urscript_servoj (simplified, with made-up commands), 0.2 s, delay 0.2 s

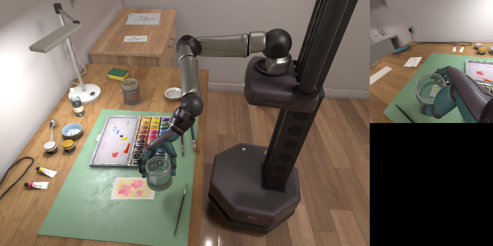R joints -4 97 83 100 33 -49 -54, 383 546 856, -21 69 -69, 96 28 -1, 74, tips 16 6 124, 21 95 126, 4 95 125, -13 94 122, -27 90 109. Torso joints 651. Camera 193 1022 1518, 17 -73 -67, -97 -22 0
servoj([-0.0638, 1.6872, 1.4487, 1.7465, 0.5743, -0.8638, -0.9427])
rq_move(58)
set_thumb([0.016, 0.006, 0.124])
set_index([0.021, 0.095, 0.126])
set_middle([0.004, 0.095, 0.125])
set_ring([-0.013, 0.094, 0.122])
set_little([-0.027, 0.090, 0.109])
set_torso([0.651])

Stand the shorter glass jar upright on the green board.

servoj([-0.3140, 1.6884, 1.4606, 1.4521, 0.6324, -0.7742, -1.0093])
rq_move(97)
set_thumb([0.020, 0.059, 0.108])
set_index([0.021, 0.070, 0.126])
set_middle([0.004, 0.073, 0.123])
set_ring([-0.012, 0.088, 0.122])
set_torso([0.650])
